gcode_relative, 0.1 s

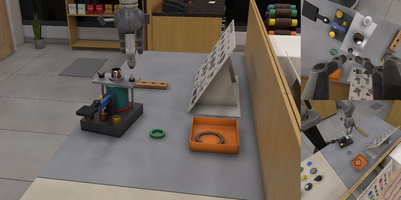R 592 264 229, 1 2 -100, -16 99 1, 24, tips 0 -25 175, 30 106 172, 0 22 177, -30 101 174. Base. Camera 812 -893 625, -12 90 -42, 99 13 -2

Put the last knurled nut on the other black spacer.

G91 G1 X-0.4 Y-0.3 Z0.0 A0.0 B0.0 C0.0 S9.5
